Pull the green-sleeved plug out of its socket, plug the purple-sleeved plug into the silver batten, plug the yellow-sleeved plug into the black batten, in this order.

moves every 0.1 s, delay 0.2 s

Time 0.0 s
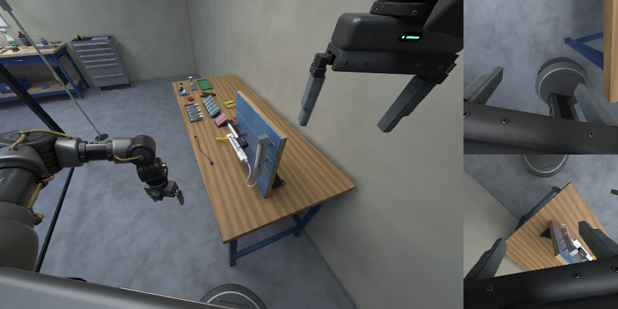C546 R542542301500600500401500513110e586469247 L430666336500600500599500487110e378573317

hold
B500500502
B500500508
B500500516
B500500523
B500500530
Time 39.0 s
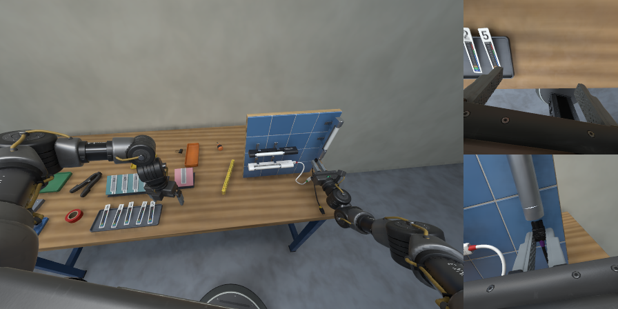C546 R607659391490498599599500510017e615616279 L430666336500600500599500487110e378573316

R500499500500499500500
R500500500
hold
hold
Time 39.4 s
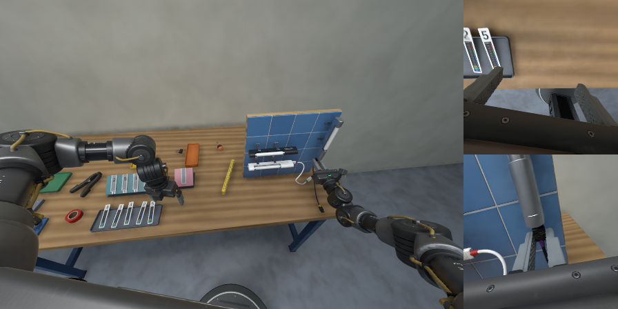C546 R607658391489498599599500511017e616615279 L430666336500600500599500487110e378573317

hold
R500499500
R500498500
R500497500
R500496499
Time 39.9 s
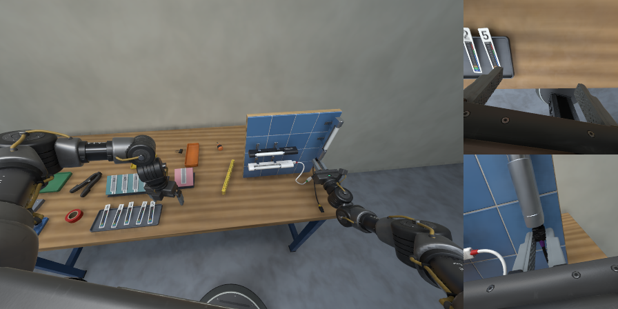C546 R607658391489498599599500511017e616615279 L430666336500600500599500487110e378573317

R500495500
R500493500501500500500
R500491500
R500490500
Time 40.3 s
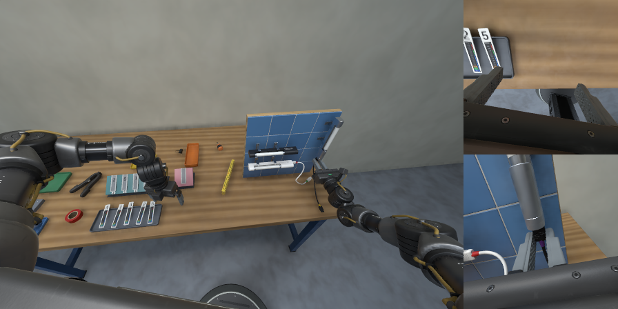C546 R607657391489498599599500511017e618613279 L430666336500600500599500487110e378573316

R500489500
R500487500
R500485500
R500484500
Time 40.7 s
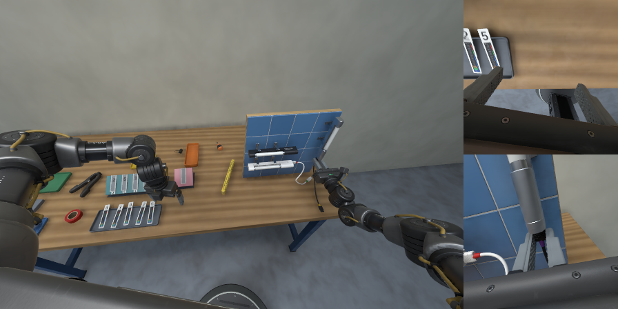C546 R607656390489500599599500511017e620611278 L430666336500600500599500487110e377573316

R500485500
R500483500
R499498499502500500500
hold
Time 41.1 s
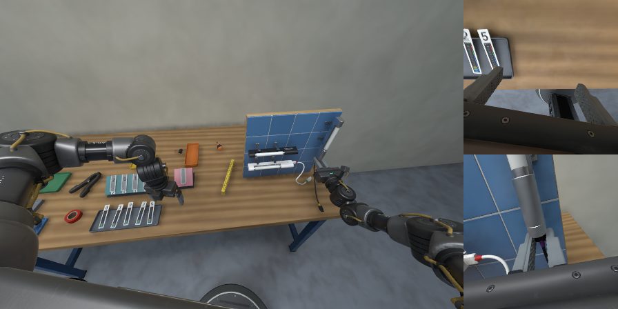C546 R606654390489501599599500511017e621609277 L429666335500600500599500487110e377573315

R500499498502501500500
hold
hold
hold
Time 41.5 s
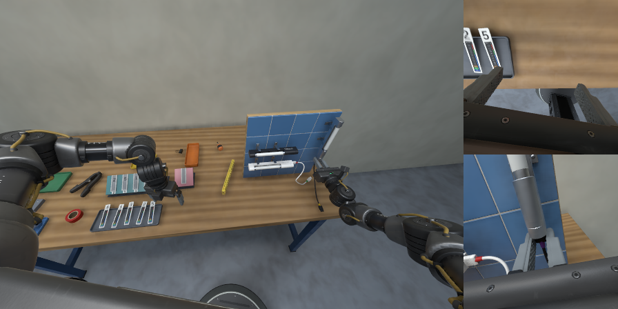C546 R607654390489499599599500511017e621611278 L430666336500600500599500487110e378573316

R500502499502500500500
R500504500
R500505499
hold
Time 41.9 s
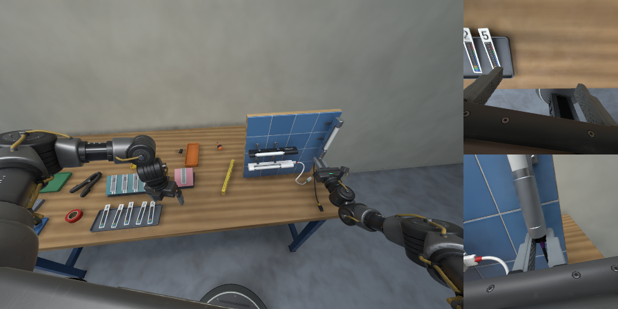C546 R607654391489497599599500511017e619613279 L430666336500600500599500487110e378573317

R500505499
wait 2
R500504499499500500519
R500503499
hold
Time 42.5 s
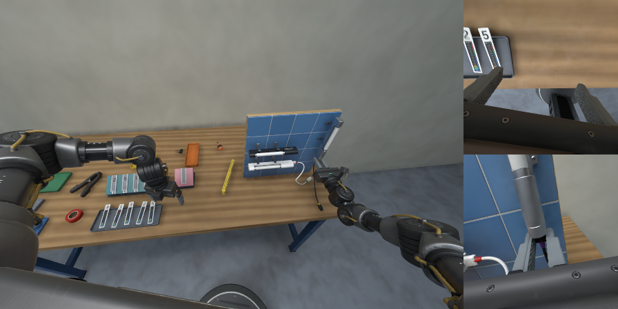C546 R608654391489496599599500511017e618613279 L430666336500600500599500487110e378573317

R500502497
R501501488
R502501476
R504502463498500500500
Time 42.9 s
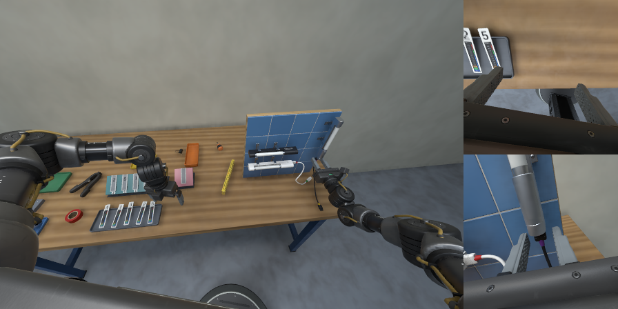C546 R607655389489497599599500511036e620612278 L430666336500600500599500487110e378573316

R505503454496500500500
R507508450486500499500
R506514452475500498500
R504515461468500497500e540446481
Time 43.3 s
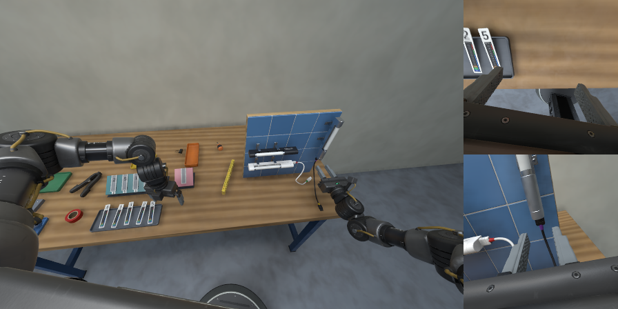C546 R609657372490506599599500510036e633606267 L430666336500600500599500487110e378573316

R501518469465499496500
R499519476464499496500
R500521478464499496500
R500523480463500496500
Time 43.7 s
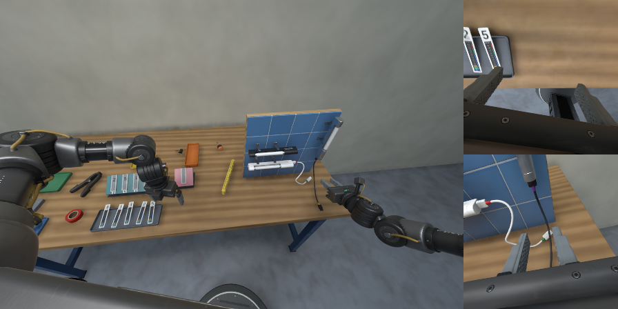C546 R610664359491549586599500510036e646586262 L430666336500600500599500487110e378573317

R501524481463500497500
R500525484462501497500e479479545
R499525485463501496500e469486553
R499523487466502496500e463493553
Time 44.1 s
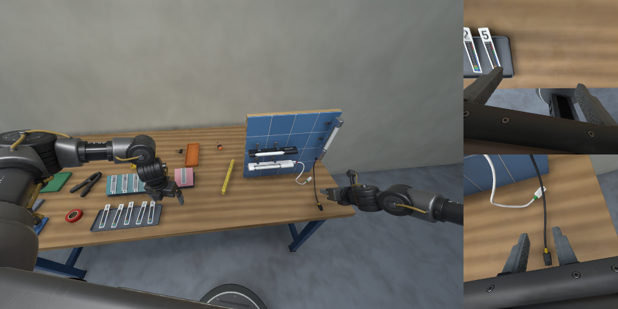C545 R610674351493585553599501510036e643577273 L430666336500600500599500487110e378573317

R499519488470502496500
R499514490475501497500
R499511492480501498500
R500508494486501498500
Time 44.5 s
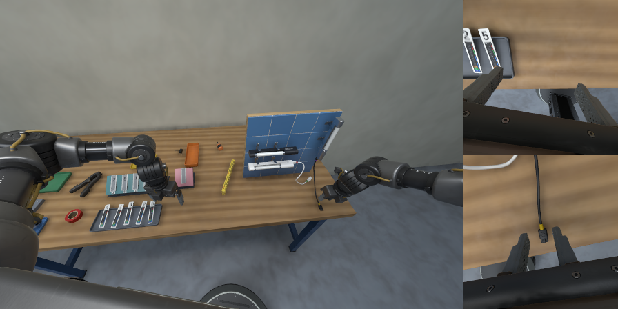C546 R610682346498599514600501509036e629575290 L430666336500600500599500487110e378573316

R499505496491501498500
R500502498495500499500
hold
R500500500499500500500
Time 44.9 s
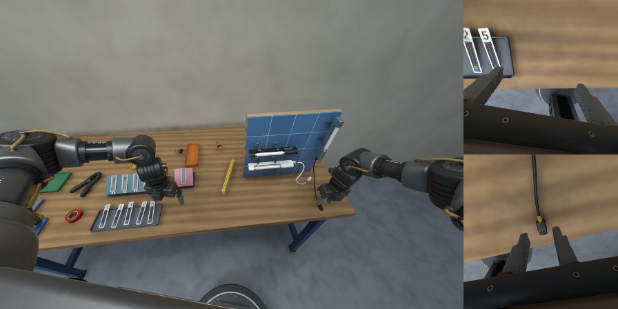C546 R609684345500600500600500508036e621577297 L430666336500600500599500487110e378573316

hold
hold
hold
R500506500501500500494
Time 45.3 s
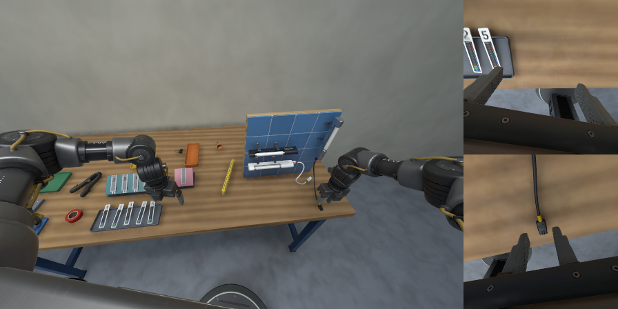C546 R609684345500600499600500508036e620577298 L430666336500600500599500487110e378573317

R500512499
R501519499
R501521500501501500500
R500520500
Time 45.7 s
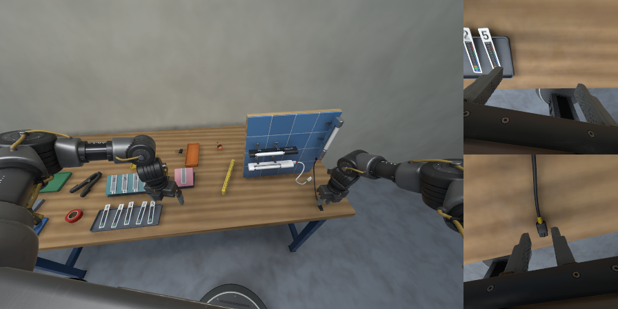C546 R609688345500600499600500508030e619580298 L430666336500600500599500487110e378573317

R500515500501500500500
R500510500
R500506500
R500503500
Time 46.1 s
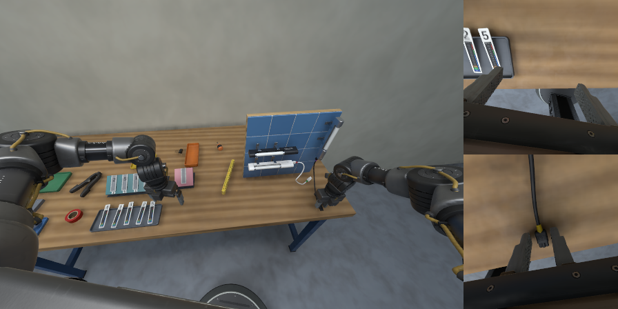C546 R609695344500600500600500507030e617585298 L430666336500600500599500487110e378573316

hold
hold
R500500500501500500470
hold
hold
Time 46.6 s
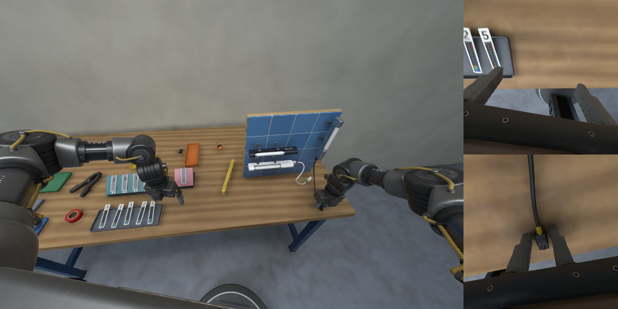C546 R609696345500600500600500507030e617586298 L430666336500600500599500487110e378573316

hold
hold
hold
hold
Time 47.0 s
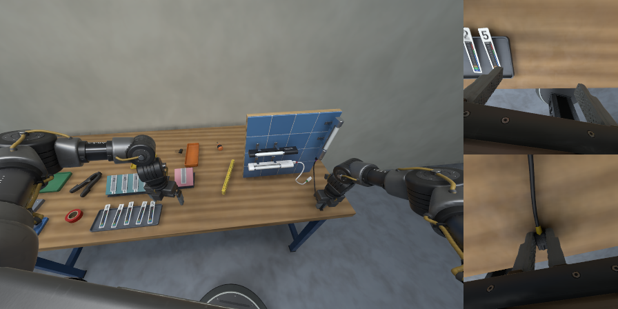C546 R609696345500600501600500507017e617586297 L430666336500600500599500487110e378573316

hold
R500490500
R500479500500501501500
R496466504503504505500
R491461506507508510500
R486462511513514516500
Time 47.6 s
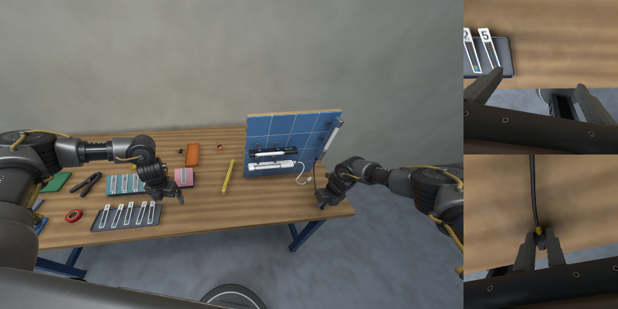C546 R609690345499600502600501506017e621581296 L430666336500600500599500487110e378573316

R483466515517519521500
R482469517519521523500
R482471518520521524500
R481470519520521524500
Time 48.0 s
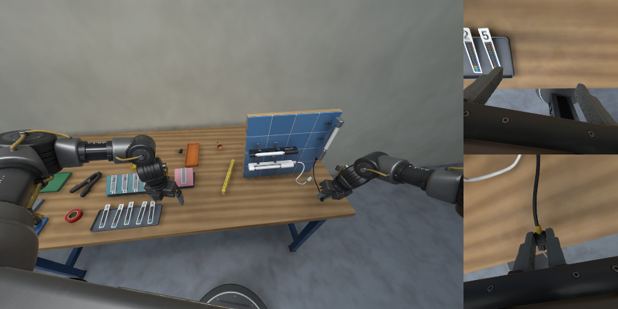C546 R603675350479595523596524487017e636577282 L430666336500600500599500487110e378573317

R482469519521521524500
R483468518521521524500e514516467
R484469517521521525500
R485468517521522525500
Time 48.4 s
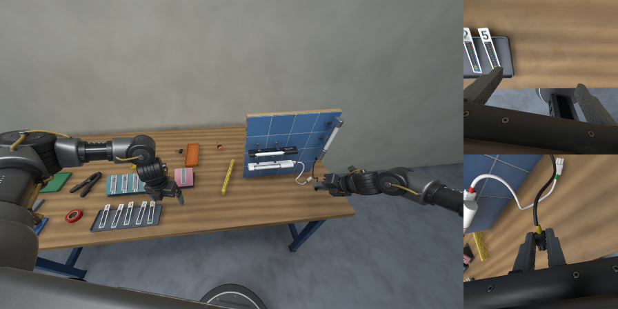C546 R596663357463574555577559473017e645583266 L430666336500600500599500487110e378573316

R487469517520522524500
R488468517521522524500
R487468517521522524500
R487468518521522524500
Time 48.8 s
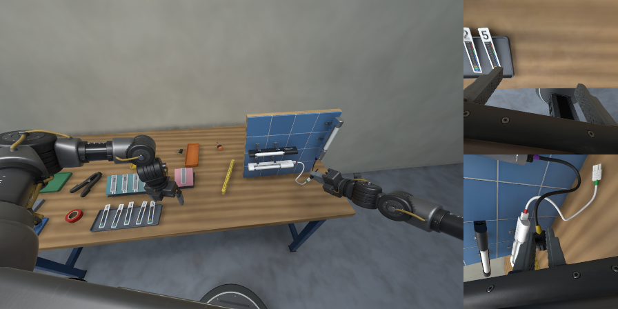C546 R590650365464542583544586475017e644593259 L430666336500600500599500487110e378573317

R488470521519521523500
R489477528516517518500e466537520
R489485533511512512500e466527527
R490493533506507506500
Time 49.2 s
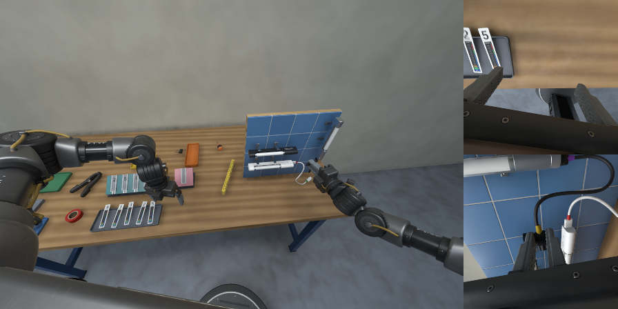C546 R585638373482508598508599493017e634609263 L430666336500600500599500487110e378573317

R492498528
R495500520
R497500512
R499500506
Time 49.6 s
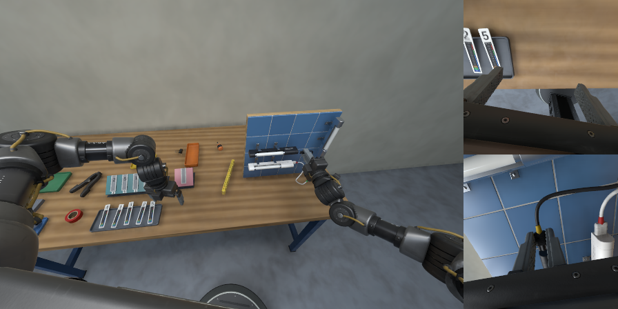C546 R582635385490500599500600500017e626613271 L430666336500600500599500487110e378573316

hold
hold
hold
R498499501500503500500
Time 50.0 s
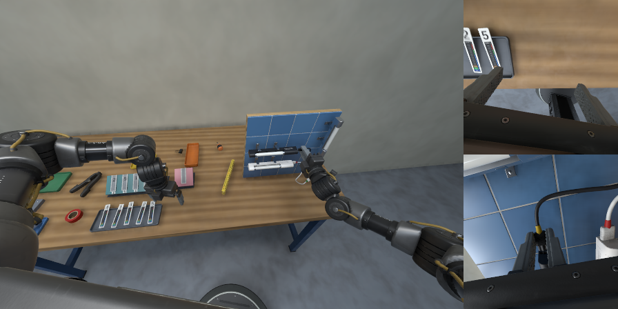C546 R581635387490500599500600500017e624613272 L430666336500600500599500487110e378573317

R496500501499507501500
R495500500499508501500
R496500499500506500500
hold
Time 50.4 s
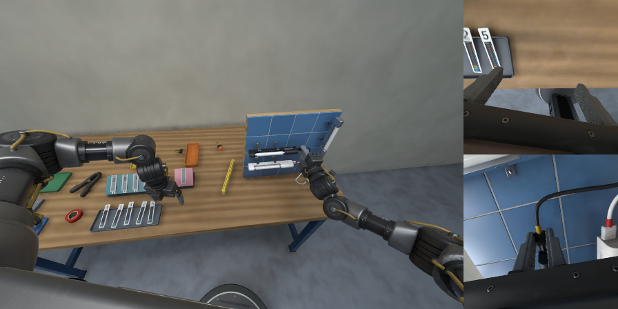C546 R580635388496501600499600499017e621615273 L430666336500600500599500487110e378573317

R500500499500501500500
hold
hold
hold
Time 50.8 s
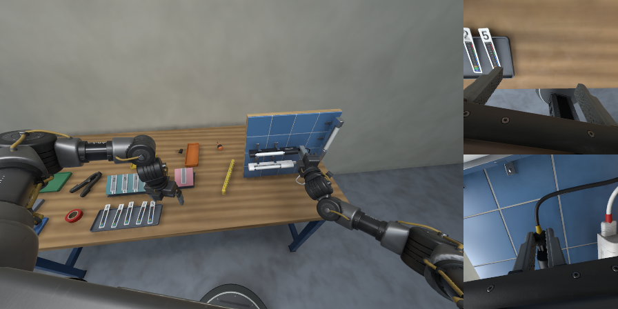C546 R580635388500501600499600499017e620616273 L430666336500600500599500487110e378573316

R499500500
hold
R498500500
R497500500
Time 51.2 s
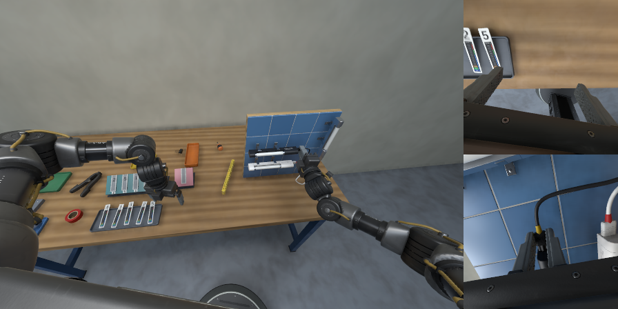C546 R580635388500501600499600499017e620616273 L430666336500600500599500487110e378573316

R496500500500499500500
R495500500500498499500
R493500500500497499500
R491500499500497500500
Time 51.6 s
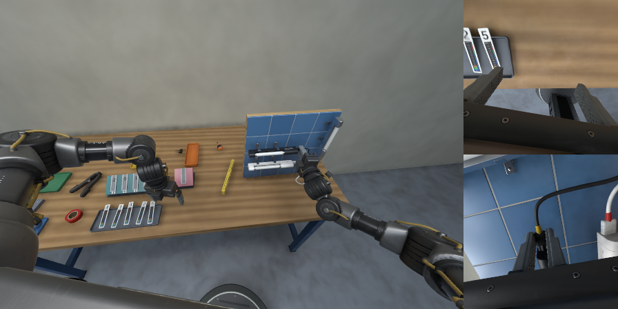C546 R578635388499501600500600499017e620616274 L430666336500600500599500487110e378573317

R489500499500497500500
R488500499500497500500
R487500499
R484500499
